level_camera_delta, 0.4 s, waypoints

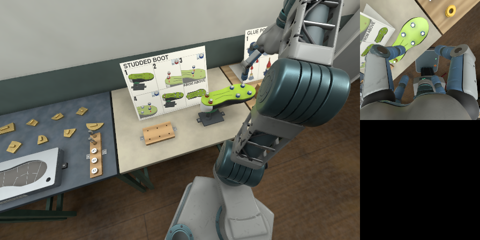R 285 357 428, 0 100 0, 31 0 -95, 99, tips 0 -59 157, 59 0 157, 0 59 157, -59 0 157. Base. Head 25 57. Camera 1493, 0 84 54, 100 0 0

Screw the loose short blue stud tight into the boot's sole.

done
